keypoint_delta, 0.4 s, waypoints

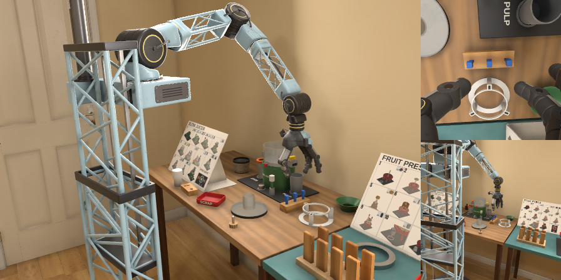R 328 536 1485, 1 100 4, 91 -3 41, 62, tips 0 -41 175, 30 89 178, 0 44 178, -30 88 178. Camera 707, -1 25 97, 100 5 0

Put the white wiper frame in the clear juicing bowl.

R488579374490498493502503486t500500500i500500500m500500500r500501500
